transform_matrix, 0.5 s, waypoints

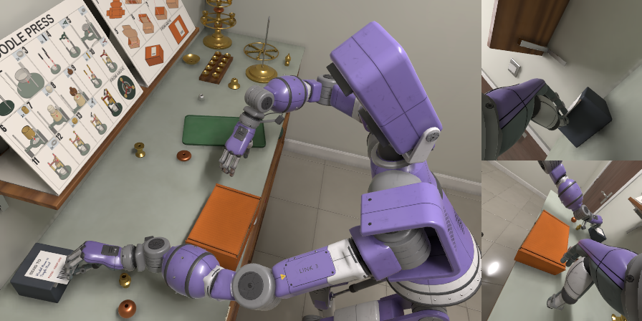R 469 -162 140, 5 -9 -99, 32 94 -8, 75, tips 15 2 124, 21 92 125, 4 92 125, -13 93 121. L 788 291 81, 65 41 -64, -68 -4 -73, 2, tips 15 -39 125, 21 -57 125, 3 -54 126, -13 -50 122. Base. Camera 321 701 1000, 12 -71 -69, -97 -24 8
right matrix: -0.947 0.319 0.047 0.469 0.314 0.945 -0.095 -0.162 -0.074 -0.075 -0.994 0.140; gripper: 0.075; thumb: 0.015 0.002 0.124; index: 0.021 0.092 0.125; middle: 0.004 0.092 0.125; ring: -0.013 0.093 0.121
left matrix: 0.328 -0.685 0.651 0.788 -0.910 -0.043 0.413 0.291 -0.254 -0.728 -0.637 0.081; gripper: 0.002; thumb: 0.015 -0.039 0.125; index: 0.021 -0.057 0.125; middle: 0.003 -0.054 0.126; ring: -0.013 -0.050 0.122
base: 0.000 0.000 0.000

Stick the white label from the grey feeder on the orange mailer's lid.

right matrix: -0.947 0.319 0.047 0.469 0.314 0.945 -0.095 -0.162 -0.075 -0.075 -0.994 0.140; gripper: 0.076; thumb: 0.016 0.001 0.124; middle: 0.004 0.091 0.125; ring: -0.013 0.092 0.121
left matrix: 0.328 -0.689 0.647 0.778 -0.910 -0.047 0.411 0.282 -0.253 -0.724 -0.642 0.170; gripper: 0.000; thumb: 0.016 -0.050 0.121; index: 0.021 -0.050 0.123; middle: 0.005 -0.048 0.124
